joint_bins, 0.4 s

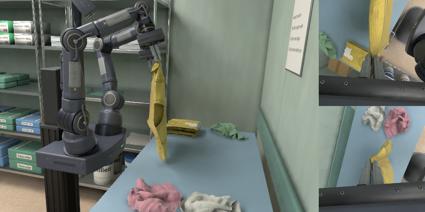R joints -76 18 -36 64 -31 100 101, 404 -81 1334, 43 -21 -88, -86 -39 -33, 4. L joints 4 -19 26 96 -16 94 -54, 293 219 1249, 26 0 -96, -90 -35 -25, 5. Torso joints 513. Base. Camera 708 -1173 1409, -25 94 -24, 96 27 3

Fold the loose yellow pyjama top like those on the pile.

97 112 130 146 121 153 184 1 125 121 116 130 128 130 85 16 128 128 128 128
